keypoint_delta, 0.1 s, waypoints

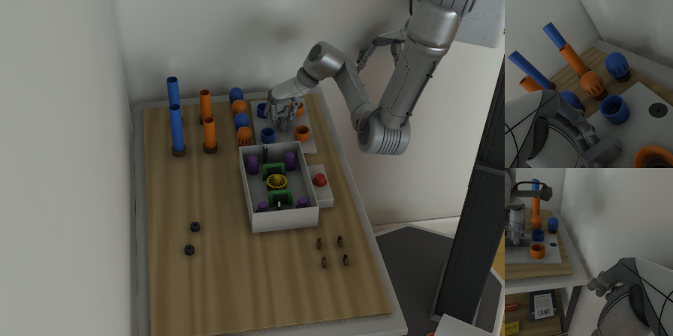R 369 1179 1704, -17 94 -28, -87 -1 49, 104, tips 9 -10 133, 25 112 135, 7 113 135, -11 113 131. L 76 1235 1558, 0 100 0, 100 0 10, 18, tips 15 -31 134, 26 -65 135, 7 -65 135, -11 -43 72. Base. Camera 2079, -1 68 74, 100 1 0

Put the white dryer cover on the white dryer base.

R500500500500500500500500500t500500500i500500500m500500500r500500500 L500503499494501502508501503t501497501i500505500m500505500r500500500 B500500500
